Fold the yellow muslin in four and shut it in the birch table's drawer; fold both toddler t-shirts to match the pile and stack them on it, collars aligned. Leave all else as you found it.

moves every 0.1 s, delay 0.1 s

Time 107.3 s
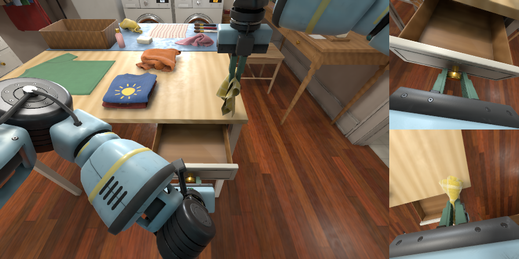C548 R524556349500600500600500495007e576514294 L496607303501571571600500499032e435541301

R472503477 L501499491e508493501
R471503477499499500500 L501499491e508497500
R471503477499498500500 L501499491e505498501
R471504478 L501499493e507496500
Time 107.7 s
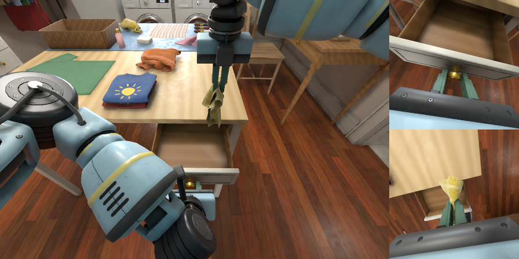C548 R511557339501600500600499498007e573513294 L496607299501571571600500499032e438539301

R471505480500499501500 L501499494e506492501
R473505484
R475507487
R476509490
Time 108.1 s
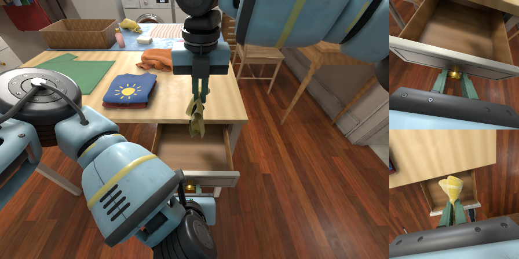C548 R501559333500600500600500498007e568513295 L496607298501571571600500499032e439538301

R476511493500499500500e482503501
R476515495e480503501
R475518495
R477521496
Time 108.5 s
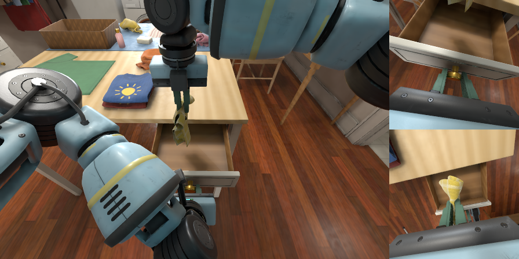C548 R490565330500600500600500499007e560515296 L496607298501571571600500499032e439538301

R480522497
R484521498
R488520498
R492521499
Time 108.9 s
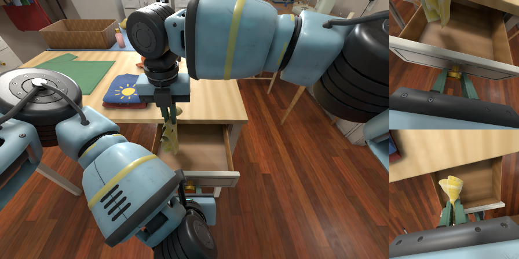C548 R481576329500600499600500499007e551521296 L496607298501571571600500499032e440538301

R496520500
R497520500
R498519500
R499516500e498506501
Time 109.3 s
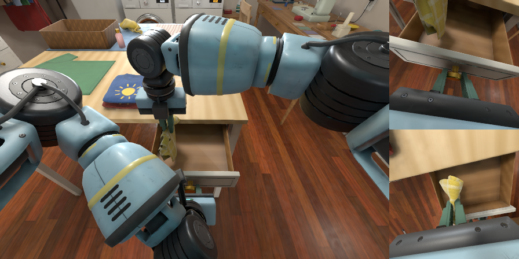C548 R480583329500600500600500499007e550525297 L496607298500571571600500499032e439538301

R499512500e499502500
R499506499e499501500
hold
R500500500
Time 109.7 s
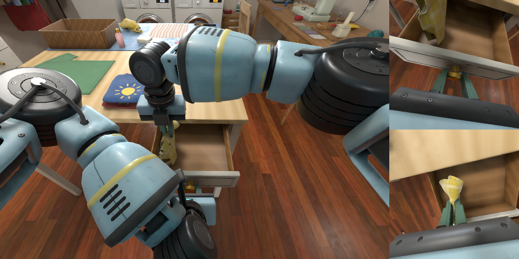C548 R480587329500600500600500499007e549526297 L496607298500571571600500499032e439538301

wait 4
R503503500
R505507500
R507510500
R508512499
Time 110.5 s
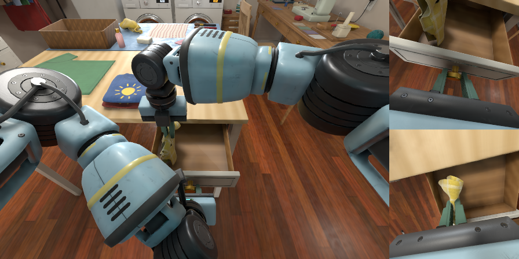C548 R481589329500600500600500499007e551528298 L496607298500571571600500499032e439538301

R509512500
R510512500
R510511499
R511511499
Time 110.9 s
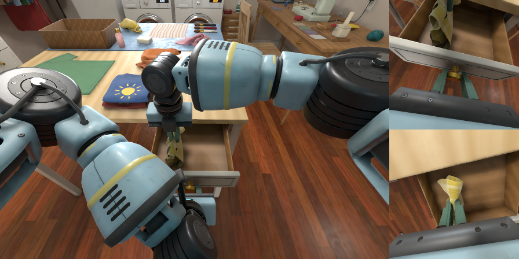C548 R485594329500600500600500499007e555530298 L496607298501571571600500499032e439538301

R512511500
R513511500
R513511500
R514510500
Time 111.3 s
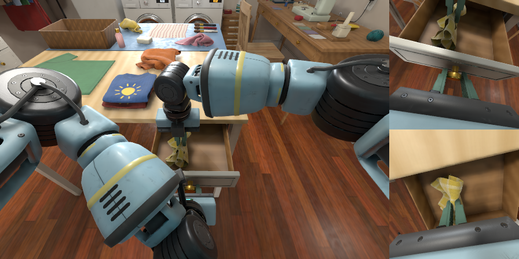C548 R490599328500600500600500499007e560533299 L496607298501571571600500499032e439538301

R514510500
R514510500e511502500
R514510499e513500499
R514510499
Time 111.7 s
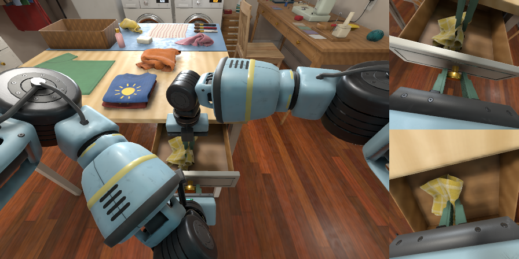C548 R495603328500600500600500499007e564534299 L496607298501571571600500499032e439538301

R515511500
R515511500
R515510500
R513509500
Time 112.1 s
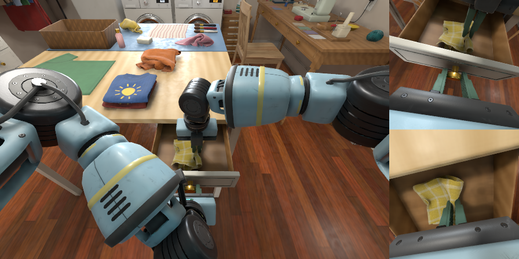C548 R502609328500600500600500499007e571536298 L496607298501571571600500499032e439538301

R511507500
R508505500
R505503500
hold
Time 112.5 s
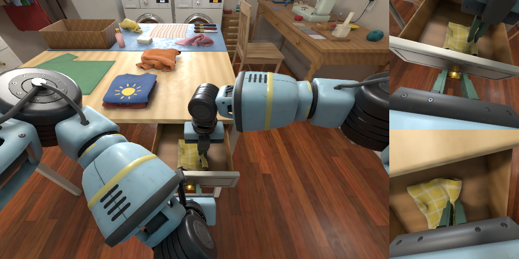C548 R506611328500600500600500499007e574537298 L496607298501571571600500499032e439538301

hold
hold
R502501500500500500505
R503501500500500500517
R505501499
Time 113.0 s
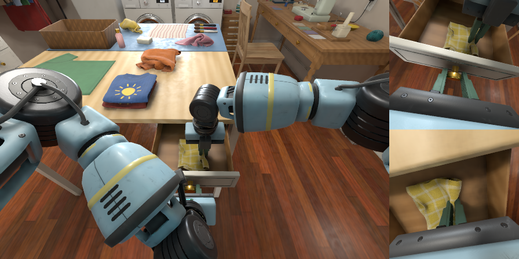C548 R507612328500600500600500499011e575538298 L496607298501571571600500499032e440538301

R506501499
R509501500
R511500500
R513499500
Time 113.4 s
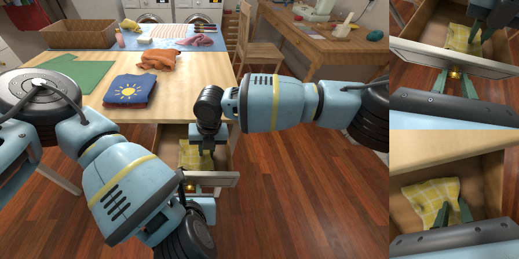C548 R510612328500600500600500499024e577538297 L496607298501571571600500499032e439538301

R514499500500500500503
R512500500e509496498
R509498500
R504492500
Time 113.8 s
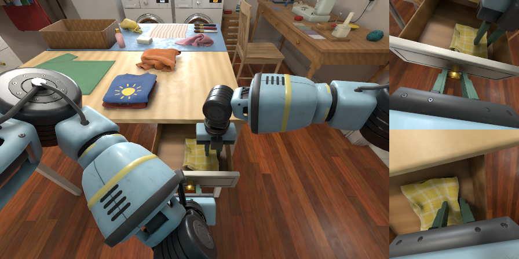C548 R515612328500600500600500499027e583536296 L496607298501571571600500499032e439538301

R501486501
R500476501
R500468501
R500463500500500500503
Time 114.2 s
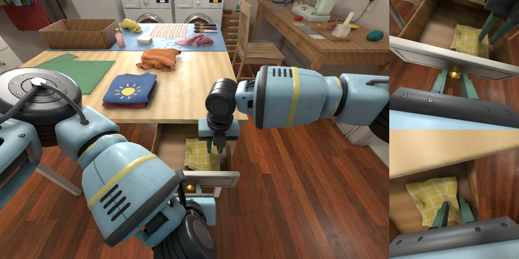C548 R516606328500600500600500499027e583534296 L496607298501571571600500499032e439538301

R499464500e500480498
R499469500e499481498
R499476500
R500487500
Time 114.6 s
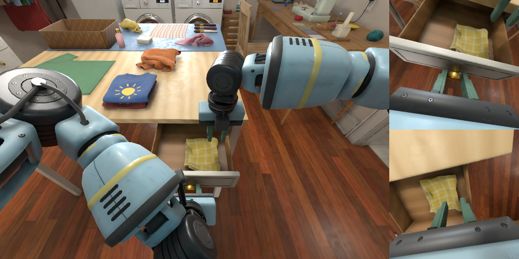C548 R516591329500600500600500499030e584526295 L496607298501571571600500499032e439538301

hold
hold
hold
R505495498500500500503 L501499501
R511490495500500500504 L501499502
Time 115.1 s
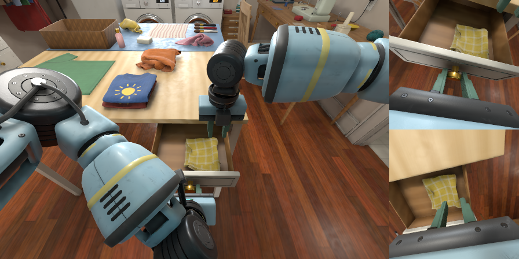C548 R516587328500600500600500499030e585524294 L496607298501571571600500499032e439538301

R515486492 L501499503
R517485491500501500500 L501499505
R519483490 L501499507
R521481490500500500504 L501499509
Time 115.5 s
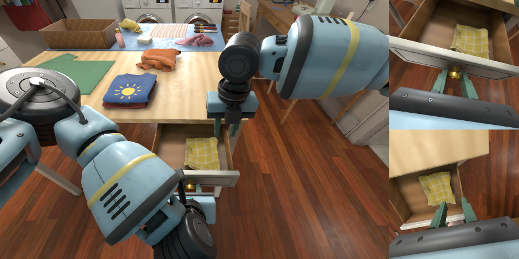C548 R521582326500600500600500499034e590521292 L496607298501571571600500499032e439538301

R523480489 L501499513
R524479488e521487486 L501499516
R524478487499501500500 L501499519
R524478487499501500504 L501499522
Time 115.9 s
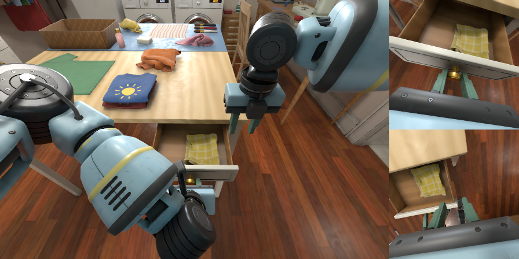C548 R532572320500600501600500499038e602516285 L496607304501571571600500499032e436536301

R525478488 L501499525
R525478488 L501499526
R523479488 L500499527
R523479488500500499504 L500499527
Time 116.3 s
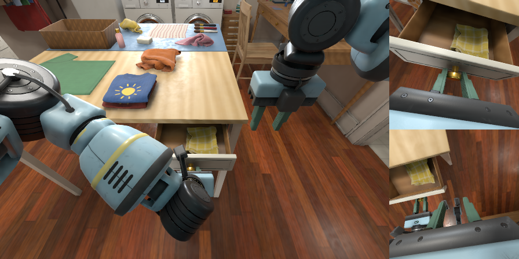C548 R543563314499600500600501498042e611513277 L496607314501571570600500499032e432534301

R521481489 L500499528
R520482490500501500500 L500499528
R517484492e513494485 L500499528
R516486492499500500504 L500499527
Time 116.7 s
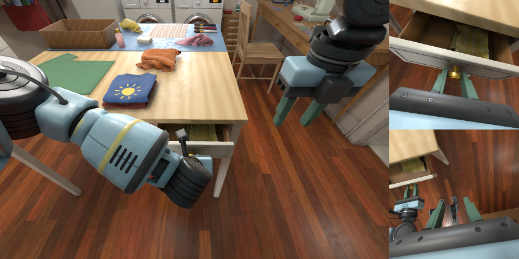C548 R551554310500600501600500497046e618511270 L496607326501571570600500499032e429533301

R512489494 L500500526
R509492496 L500500524
R505495498 L500500522
L500500519
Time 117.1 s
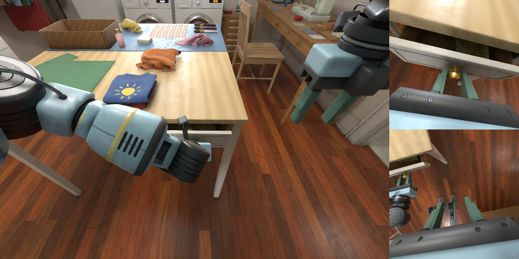C548 R556550307500600500600500497050e620510267 L497607337501571571600500499032e428533301

R500500500 L500500517
L500500514
L500500512
L500500510
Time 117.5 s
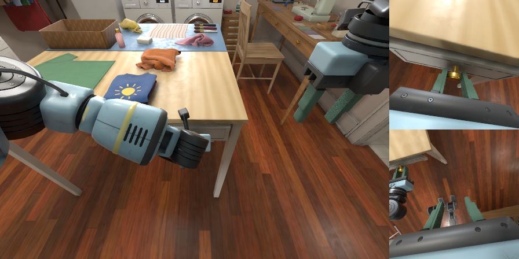C548 R556550307500600500600500497050e620510267 L497607344501571571600500499032e428533301

L500500509
L500500508
L500500506
L499500505
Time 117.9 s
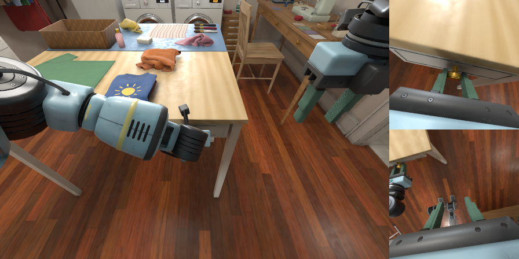C548 R556550307500600500600500497050e620510267 L497607347501571571600500499032e428533301

hold
hold
hold
L499500503500500500508
L499500502500500500528
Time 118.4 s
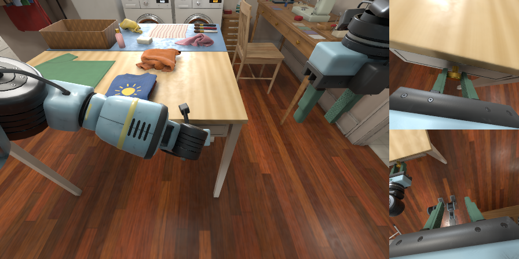C548 R556550307500600500600500497050e620510268 L497607348501571570600500499032e428533301

L499500501
L501500497
L501498493
L501496488
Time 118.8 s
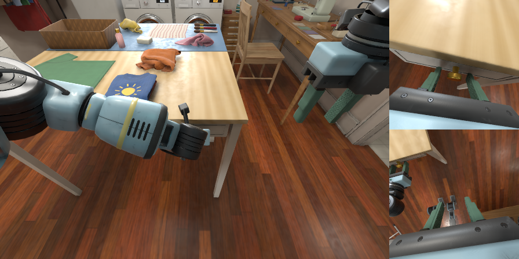C548 R556550307500600500600500497050e620510267 L497607347501571570600500499060e428533301

L500494482
L500492478
L500491478e499489499
L499490479
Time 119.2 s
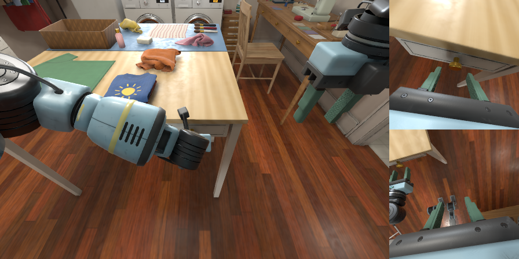C548 R556550307500600500600500497050e620510267 L497604338501571571600500499060e427530301

L497488482499499500500
L495487486497498499497
L491485488495498498500
L487483488494497498500
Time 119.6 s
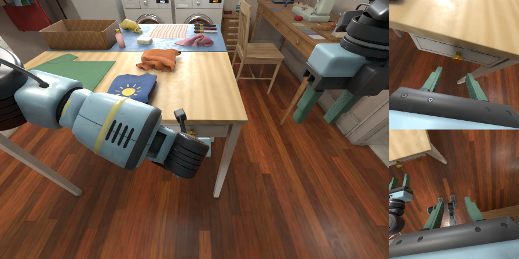C548 R556551307500600500600500497050e620511267 L494598332501573568600499501057e424526300

L484481489492496497500
L482480490490495497500
L480479490489494497500
L478478491489494496496
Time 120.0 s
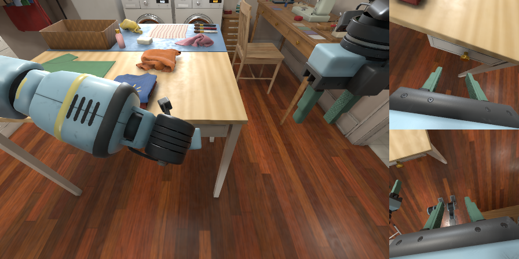C548 R556550307500600500600500497050e620511268 L488591327500581559600495507057e417522298

L476477491489494496500
R500500500 L475477491488493496500
L475478491488492496500
L475478492489492496500
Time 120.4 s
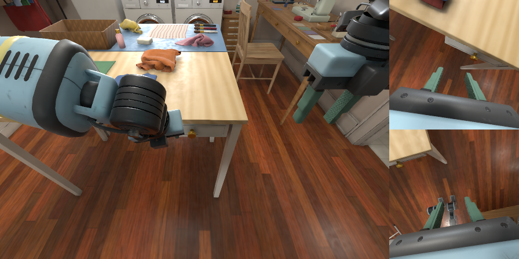C548 R556551307500600500600500497050e620511267 L476580323500591542598491519053e401516291

L476479492490492497500
L477481492491492497497
L476482492491491497500
L474482493491490498500e480494484
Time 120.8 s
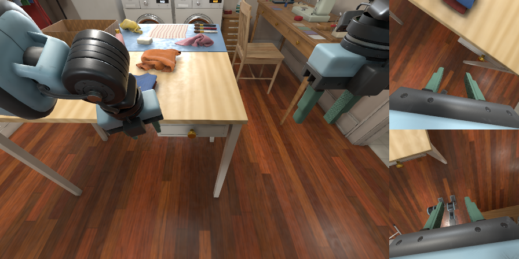C548 R556551307500600500600500497050e620511267 L465571319501596529594489533050e390514284

L472482493492489498500e481494483
L470481492492488498500e480496482
L469481492492486498500e481496482
L469483492491486498500
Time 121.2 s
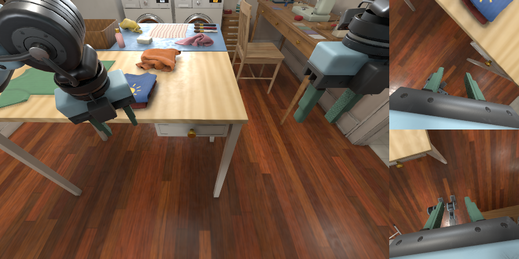C548 R556550307500600500600500497050e620510267 L454564316500598519588491547050e384512279

L469484493492486499500
L471484494492486499500
L473485494493487499500
L476487495494489500500
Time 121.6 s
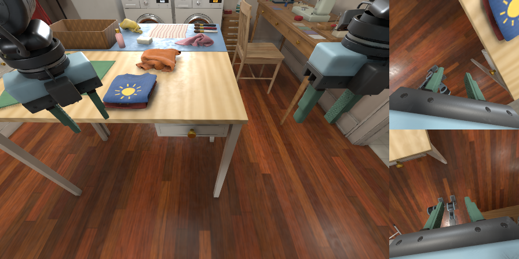C548 R556550307500600500600500497050e620510267 L441557313500600507575495566050e376512271

L481490496495491500500
L486493497496493500500
L492496498497496500500
hold
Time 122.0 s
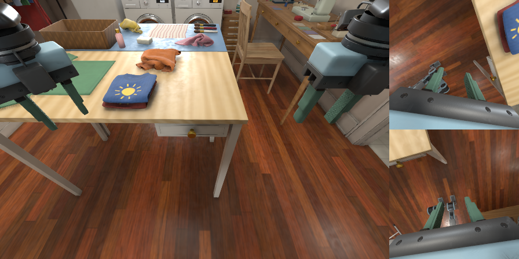C548 R556550307500600500600500497050e620510267 L434553311500600500567500574050e373512267

L500500500500500500500
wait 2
B501501500
B502503500
B503506500
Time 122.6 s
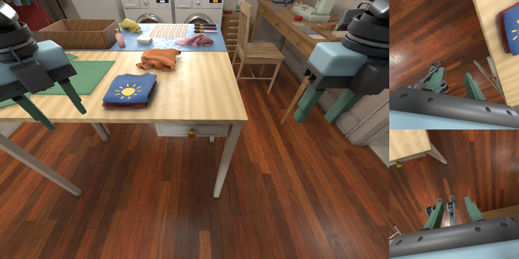C548 R556550307500600500600500497050e620510268 L434552311500600500566500575050e372512267

B504508500
B505510500
B506513500
B508515500
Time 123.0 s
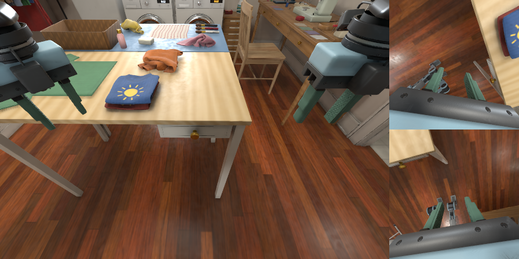C548 R556550307500600500600500497050e620510267 L434553311500600500566500575050e372512267

B509517500
B510519500
B510521500
B511523500
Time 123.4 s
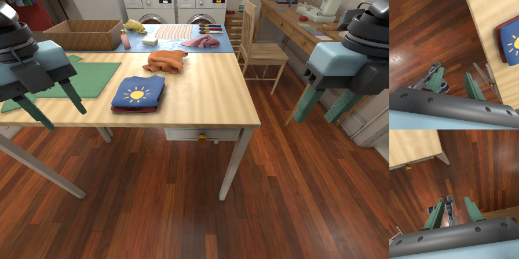C548 R556550307500600500600500497050e620510267 L434553311500600500566500575050e372512267

B513525500
B514527499
B515529499
B515530500
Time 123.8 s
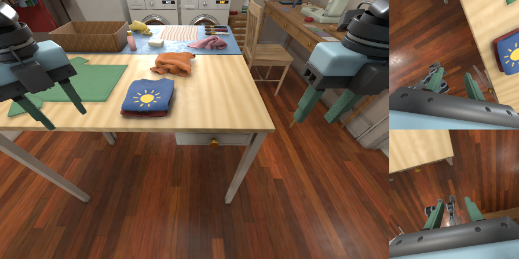C548 R556550307500600500600500497050e619510268 L434553311500600500566500575050e371512268

B515531500
B516533500
B518535500
B519536500
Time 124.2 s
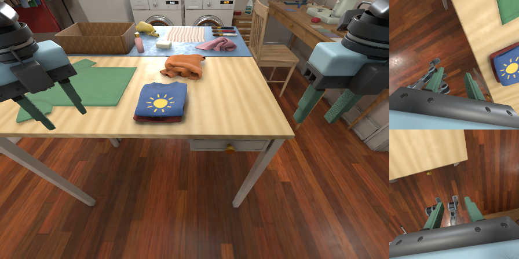C548 R556550307500600500600500497050e620510268 L434553311500600500566500575050e372512267

B519537500
B519538500
B519538500
B519539499
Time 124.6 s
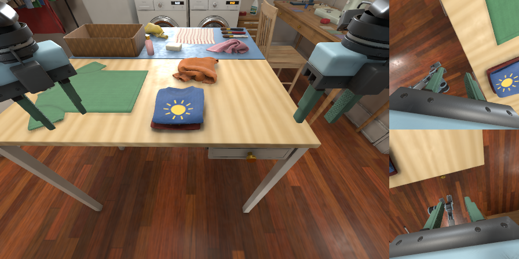C548 R556550307500600500600500497050e618510269 L434553311500600500566500575050e370512268

B520540499
B520540500
B520540500
B521541500
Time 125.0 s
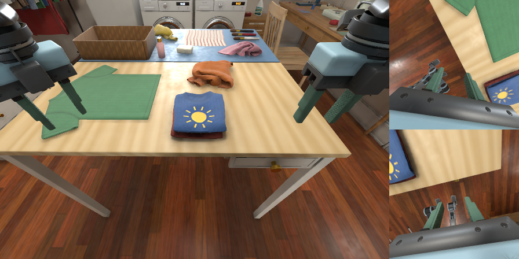C548 R556550307500600500600500497050e618510268 L434553311500600500566500575050e370512268

B521541500
B521541500
B520540500
B520540499
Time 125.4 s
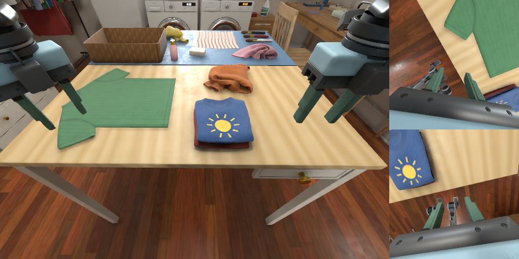C548 R556550307500600500600500497050e618510268 L434553311500600500566500575050e370512268

B520539499
B519539500
B519538500
B519538500
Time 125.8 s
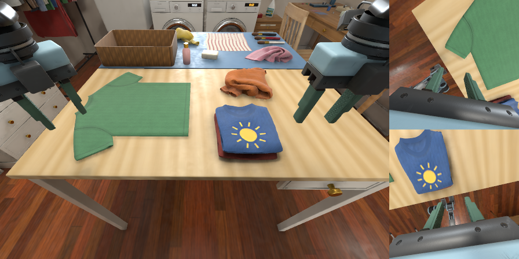C548 R556550307500600500600500497050e618510268 L434553311500600500566500575050e370512268

B518536500
B517535500
B517534500
B517532500
